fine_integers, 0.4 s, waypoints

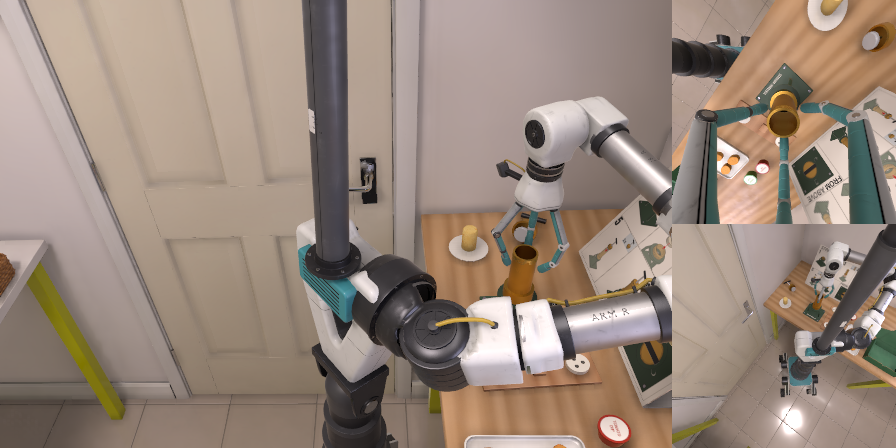R 378 -92 195, -1 1 -100, 90 -44 -1, 58, tips 0 -35 200, 31 18 199, -30 18 199. Base. Camera -338 -556 985, 40 65 -65, 81 -58 -7
37750,-9215,19458,-26637,-16514,27,5776,0,-3525,19961,3063,1769,19931,-3035,1788,19908,0,0,0

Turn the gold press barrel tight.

37766,-9130,19466,-14406,-27904,23,4859,0,-3025,19961,2663,1569,19930,-2635,1588,19908,7,-12,0
